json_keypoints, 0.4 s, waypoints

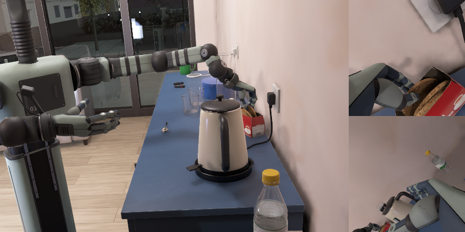R 582 -36 1149, -20 97 15, 94 23 -24, 81, tips 13 -10 103, 18 89 104, 3 90 105, -11 90 102. L 523 644 960, 13 6 -99, -45 -89 -11, 6, tips 13 -27 105, 17 -46 106, 4 -45 103, -10 -43 102. Camera 1321 -443 1390, -72 62 -32, 67 74 -8
{"right": {"points": [605.8, -152.4, 1131.0, 534.7, -47.7, 1161.2, 629.6, -24.6, 1136.8], "thumb": [12.5, -10.3, 103.3], "index": [17.8, 89.0, 104.3], "middle": [3.3, 89.6, 105.3], "ring": [-10.6, 89.9, 102.2]}, "left": {"points": [507.4, 636.6, 1079.0, 517.2, 632.2, 958.8, 528.8, 655.1, 961.7], "thumb": [12.9, -27.3, 104.6], "index": [17.4, -46.2, 106.0], "middle": [4.1, -45.4, 102.9], "ring": [-10.4, -43.0, 101.8]}}

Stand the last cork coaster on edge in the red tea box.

{"right": {"points": [605.8, -152.6, 1130.9, 534.8, -47.9, 1161.1, 629.6, -24.8, 1136.9]}, "left": {"points": [507.1, 634.5, 1105.2, 515.6, 627.1, 984.6, 530.2, 656.0, 988.2], "thumb": [12.9, -25.0, 104.5], "index": [17.4, -52.5, 106.0], "middle": [4.1, -50.1, 104.9], "ring": [-10.4, -51.6, 101.7]}}
